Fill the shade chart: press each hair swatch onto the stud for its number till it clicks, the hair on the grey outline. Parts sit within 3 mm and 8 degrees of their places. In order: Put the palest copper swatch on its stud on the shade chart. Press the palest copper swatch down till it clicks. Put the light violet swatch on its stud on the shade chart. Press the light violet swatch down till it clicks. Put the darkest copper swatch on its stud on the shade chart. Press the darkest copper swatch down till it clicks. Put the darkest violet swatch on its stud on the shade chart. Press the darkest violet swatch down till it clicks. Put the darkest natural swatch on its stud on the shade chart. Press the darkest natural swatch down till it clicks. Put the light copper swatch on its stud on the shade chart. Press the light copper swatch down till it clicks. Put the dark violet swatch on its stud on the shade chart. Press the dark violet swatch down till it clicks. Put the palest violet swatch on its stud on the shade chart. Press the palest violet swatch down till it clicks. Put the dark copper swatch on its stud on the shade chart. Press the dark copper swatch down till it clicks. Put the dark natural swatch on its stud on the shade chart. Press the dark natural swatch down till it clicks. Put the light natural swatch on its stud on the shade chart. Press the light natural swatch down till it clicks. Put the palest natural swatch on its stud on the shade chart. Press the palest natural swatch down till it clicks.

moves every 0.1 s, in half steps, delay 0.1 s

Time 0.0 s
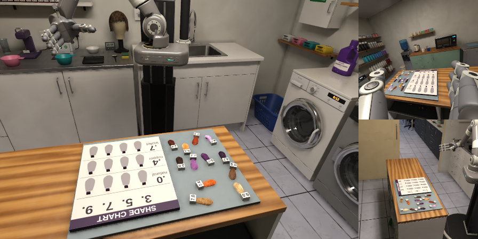C532 R389549485553507416418529451153t500408676i530590678m500590678r470590678e412467554

hold
Ri500503499r500503499
Ri500513494r500513494
Ri500520490r500520490
Ri500528483r500528483
Ri500521485r500521485
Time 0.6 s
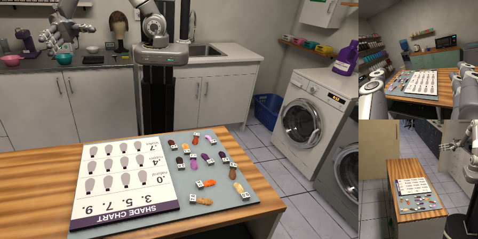C532 R389549485553507416418529451153t500407676i530611668m500590678r470611668e412467554

Ri500511491r500511491
Ri500505496r500505496
hold
hold
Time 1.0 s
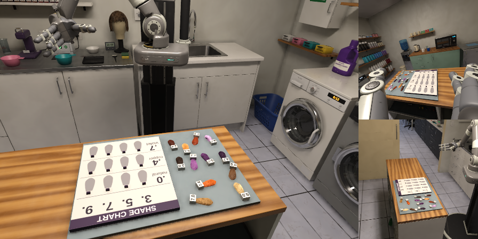C532 R389549485553507416418529451153t500407676i530620661m500590678r470620661e412467554

Ri500505496r500505496 B502500506
B507500519
R501500496 B514500537
B519501552
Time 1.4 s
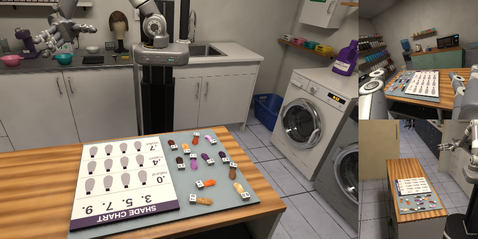C532 R394549478558507419421529446153t500407676i530624657m500590678r470624657e414467547

B521501561
R503500499 B522501560
B520501554
B516501543
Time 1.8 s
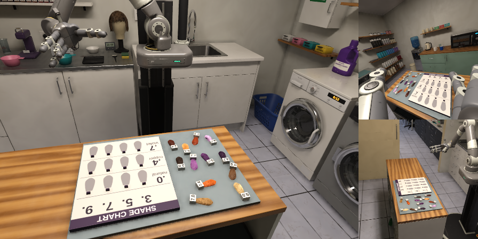C532 R411549458570507429431529434153t500407676i530625657m500590678r470625657e418467532

B510500527
hold
R495498507
hold
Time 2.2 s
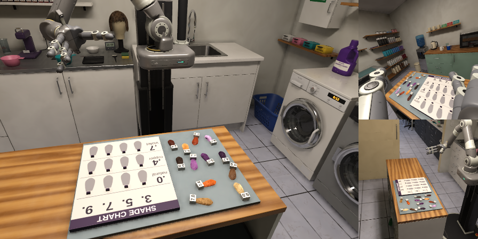C532 R419549451575507434435529429153t500407676i530625657m500590678r470625657e422467524

hold
hold
hold
R500500500
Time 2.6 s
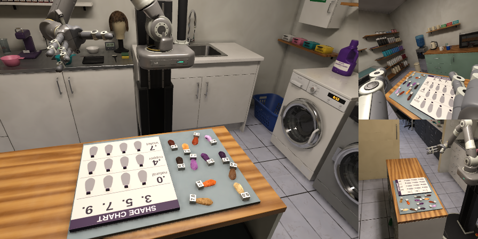C532 R419549451575507434435529429153t500407676i530625657m500590678r470625657e422467524

hold
hold
hold
R500498500
R500488500e500488500
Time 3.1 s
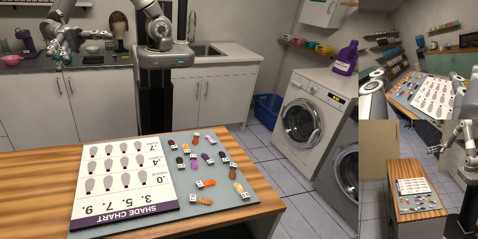C532 R419549451575507434435529429153t500407676i530625657m500590678r470625657e422467524

R500472500e500470500
R500458500e502458501
R500450500e506454502
R502450501e506456502
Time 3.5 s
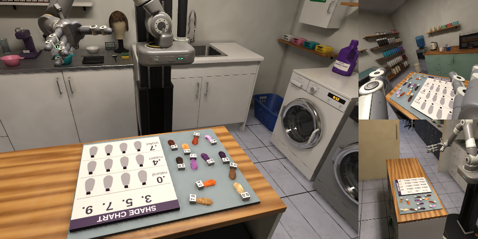C532 R419542451575507434435529430153t500407676i530625657m500590678r470625657e423458524

R502458501e502460501
R500464500e498464499
R498474499e491468497
Re491482497
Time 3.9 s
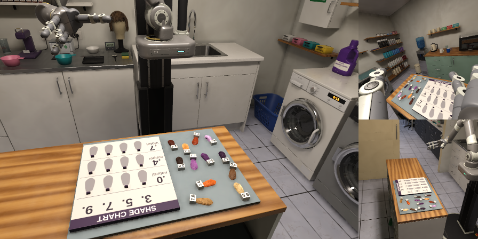C532 R419533451575507434435529429153t500407676i530625657m500590678r470625657e423452524

hold
hold
R502498501
hold
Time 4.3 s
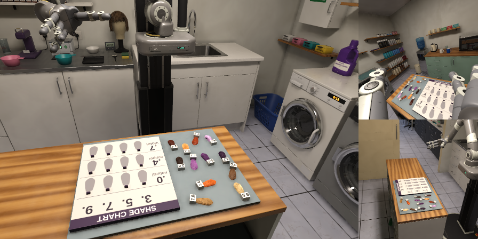C532 R419532451575507434435529429153t500407676i530625657m500590678r470625657e422450524

R499500497t500505500m500495500
R491506490504502506500t500512500m500488500
R484514479509504512500t500511500m500489500
R477524462513506517500t500510499m500490499
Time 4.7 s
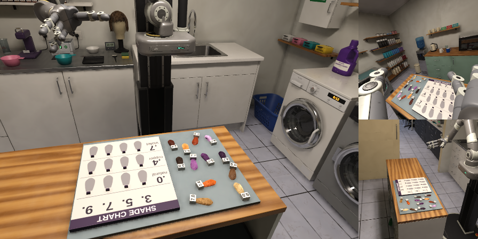C532 R418533449574511434434528431143t500416677i530625657m500581679r470625657e423449522

R471530449515508522500t500508499m500490499
R468534440517508523500t500507500m500489500
R470534436519510524500t500506500m500488500
R476536430520510526500t500507500m500488500
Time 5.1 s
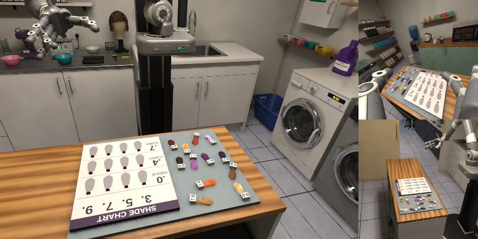C532 R411541437568530433426525437120t500425676i530625657m500568678r470625657e426449515

R487536423520510526500t500507500m500488500
R507538420519510524500t500508499m500488500
R524542420519510524500t500508499m500488500
R545544414522512523500t500509500m500488500
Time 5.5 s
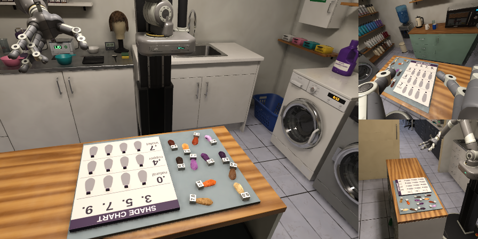C532 R410550420556551435419520445097t500433676i530625657m500553678r470625657e433449505

R564546410522512523500t500509500m500488500
R587550404522512523500t500510500m500488500
R607552402522512523500t500510500m500488500
R627554412520512522500t500510500m500488500
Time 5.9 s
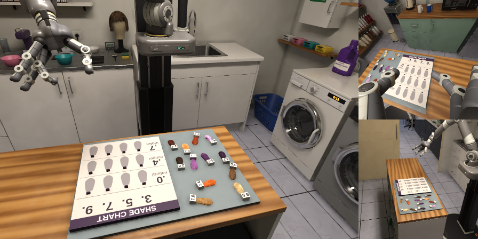C532 R425561400542569441412516455073t500443676i530625657m500539678r470625657e447449495

R639556424519512519500t500512500m500490500e568504463
R651558452517510517500t500512500m500495500e565502472
R657558477515510516500t500512500m500497500e561500479
R656558504512510513500t500512500m500498500e560500485
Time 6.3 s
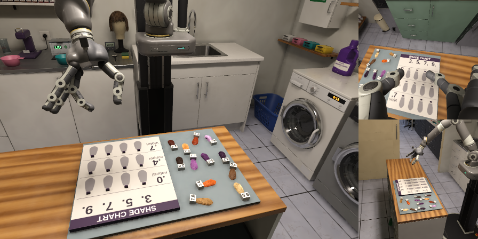C532 R456575386528582449407510464050t500456676i530625657m500529678r470625657e461450488

R647556527511510512500t500512500e563500489
R637558545511510512500t500503499i500499500m500494498r500499500e563502491
R629564556509510510500t500514496i500496503m500477492r500496503e572506489
R618570569509510510500t500502500i500501499m500499500r500501499e576510489
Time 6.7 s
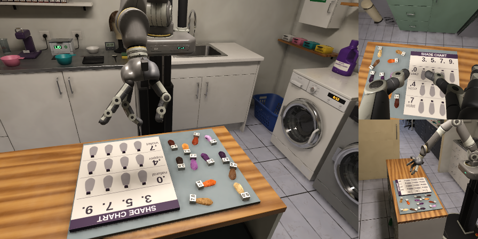C532 R487588393517588455404504472035t500466676i530623658m500524677r470623658e476450485

R600570578507510509500t500512498i500498502m500489497r500498502
R582574586506510506500t500499502i500502498m500513504r500502498
R561578592506512506500i500501499r500501499e535526474
R544580592506510506500e515534463
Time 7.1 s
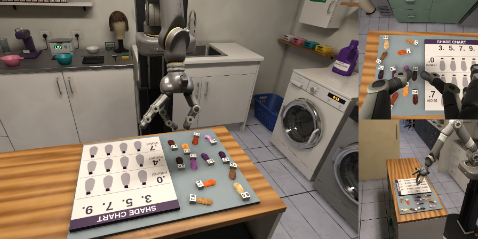C532 R508604411508591459402499480023t500474675i530623658m500519676r470623658e487455481

R529584591506508506500e502544452
R517576576502506505500t500499500
R510560550
R508542526
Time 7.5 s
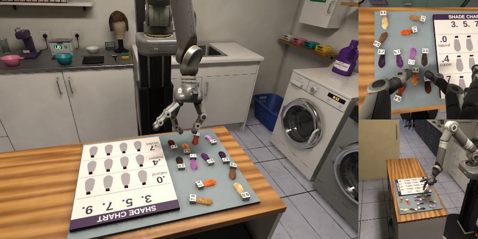C532 R514622429501592461401495485033t500471676i530624657m500527678r470624657e487465470

R503524510
R499512502
hold
hold
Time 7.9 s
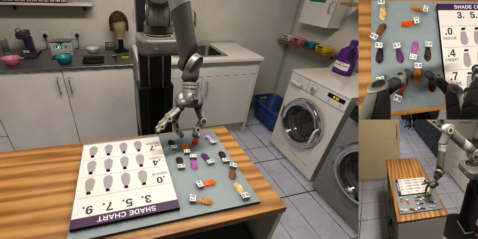C532 R514627431501592461401495485033t500471676i530624657m500527678r470624657e487468468

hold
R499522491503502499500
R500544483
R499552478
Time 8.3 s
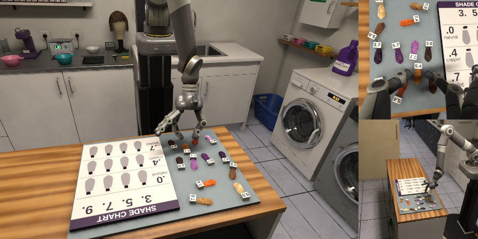C532 R514632429502593462401496486033t500471676i530624657m500527678r470624657e487473464

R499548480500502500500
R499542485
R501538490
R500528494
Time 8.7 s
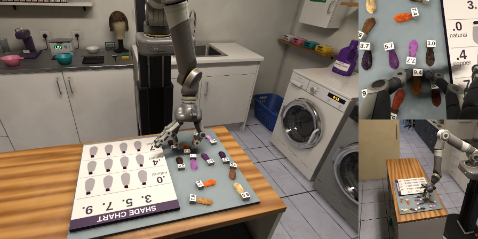C532 R514642426501593462401496487033t500471676i530624657m500527678r470624657e487483458

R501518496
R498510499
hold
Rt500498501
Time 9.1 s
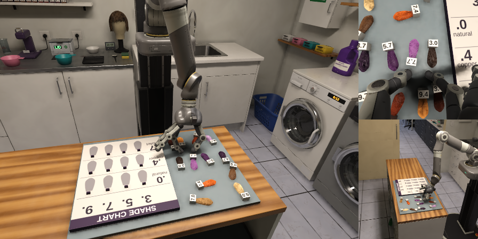C532 R515643425502592462401497487031t500472675i530624657m500527678r470624657e486484457

hold
R498506499t500497501
R497490501t500497502
R498472506
